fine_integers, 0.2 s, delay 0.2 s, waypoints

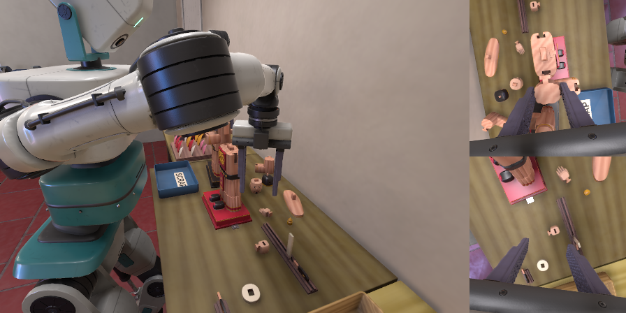R 448 -109 197, 0 0 -100, 96 -27 0, 69. L 379 156 279, 5 -19 -98, -97 -24 -1, 46. Base. Camera 325 -625 518, 11 91 -41, 99 -11 1
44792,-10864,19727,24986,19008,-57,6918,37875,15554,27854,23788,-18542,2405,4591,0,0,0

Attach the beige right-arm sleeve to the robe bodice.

44715,-10953,19675,24964,18951,-42,6918,37840,15551,25477,23778,-18497,2445,3592,4,4,-2
